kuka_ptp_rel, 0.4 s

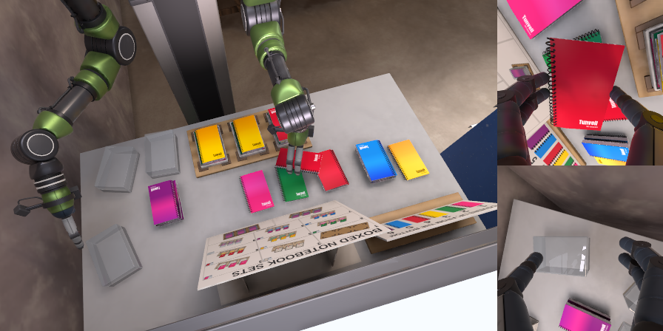R joints 32 -12 112 34 -55 111, 468 -421 160, 30 -29 -91, -91 -37 -19, 102, tips 0 -60 146, 12 59 147, -12 59 146. L joints -3 -7 103 -17 -113 -30, 430 225 91, 32 -5 -95, -81 51 -30, 78, tips 0 47 145, 12 -48 147, -12 -48 147. Torso joints 760. Base. Camera 755 26 881, -40 6 -91, 27 96 -6

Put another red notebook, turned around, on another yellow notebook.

R: PTP_REL {A1 -0.07, A2 0.10, A3 -0.12, A4 -0.07, A5 0.03, A6 0.07}
R: GRIP(102.2)
L: PTP_REL {A1 -8.64, A2 -3.68, A3 6.04, A4 20.40, A5 -0.08, A6 43.23}
L: GRIP(63.1)
